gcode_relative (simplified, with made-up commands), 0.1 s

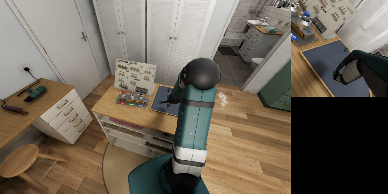R 503 -188 93, 0 -1 -100, 92 -39 0, 4, tips 15 33 124, 15 61 125, 6 44 67. Base. Head -16 46. Camera -8 151 775, 68 -19 -71, -28 -96 0

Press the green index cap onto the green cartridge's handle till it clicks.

G91 G1 X14.0 Y26.2 Z7.9 A-0.1 B0.3 C3.3 S0.0
